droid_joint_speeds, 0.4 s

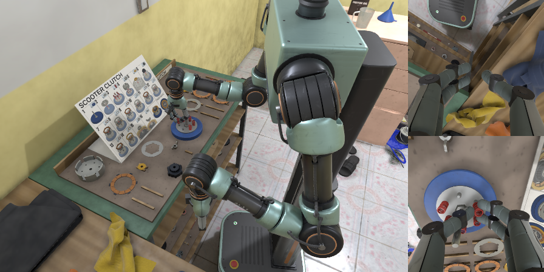R joints 6 -2 97 -7 -101 19, 453 -246 81, 3 -9 -100, 94 -35 6, 2, tips 0 -10 144, 12 10 146, -12 8 145. L joints -21 21 136 22 -112 -64, 288 277 159, 0 -1 -100, -17 98 -1, 17, tips 0 18 146, 12 -16 147, -12 -16 147. Torso joints 891. Base. Camera 227 693 940, 8 -70 -71, -99 -11 -1

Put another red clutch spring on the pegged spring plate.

[-0.03, 0.00, 0.00, 0.00, 0.03, 0.00, 1.00, 0.000, 0.000, 0.000, 0.000, 0.000, 0.000, 0.000, 0.000, 0.000, 0.00, 0.00, 0.00, 0.00, 0.00, 0.00, 0.87, 0.000, 0.000, 0.000, 0.000, 0.000, 0.000, 0.000, 0.000, 0.000, 0.000, 0.000, 0.000, 0.000]
